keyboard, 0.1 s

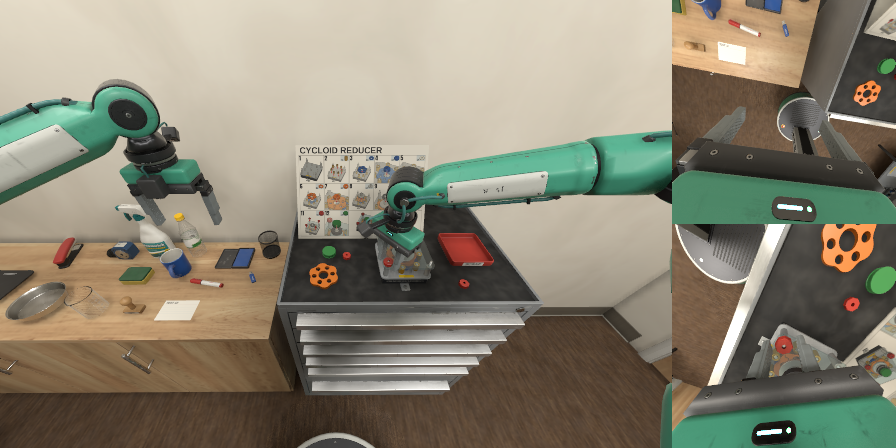R 135 438 376, -1 100 0, -64 -1 77, 36. L -310 293 366, 0 100 0, 100 0 1, 110. Base. Camera 530, 0 65 76, 100 0 0

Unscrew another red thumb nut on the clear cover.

R> d1 f1 e11
